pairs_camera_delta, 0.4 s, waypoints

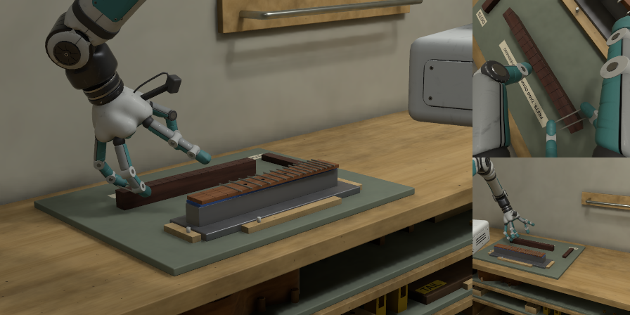R -139 13 1300, 40 74 54, -65 65 -40, 101, tips 0 -58 147, 110 -36 132, 35 47 147, -34 47 147, -113 -37 129. Base. Camera 415, -2 -97 -26

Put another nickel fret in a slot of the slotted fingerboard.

position x=+0 y=-6 z=-2 grip=-1 thumb thumb_x=+0 thumb_y=+0 thumb_z=+0 index index_x=+2 index_y=-1 index_z=-3 middle middle_x=+0 middle_y=+1 middle_z=+0 ring ring_x=+0 ring_y=-1 ring_z=+0 little little_x=+0 little_y=+0 little_z=+0 | base forward=+0 left=+0 turn_left=+0.0
